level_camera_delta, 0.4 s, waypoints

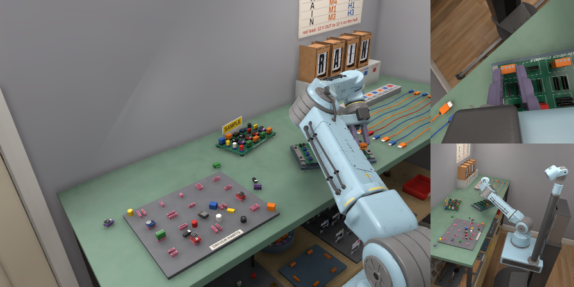R 414 515 911, 5 68 -73, -100 1 -6, 20. Base. Camera 577, -4 47 88, 100 8 0

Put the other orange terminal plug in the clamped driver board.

R501509500500501501480 B500500500
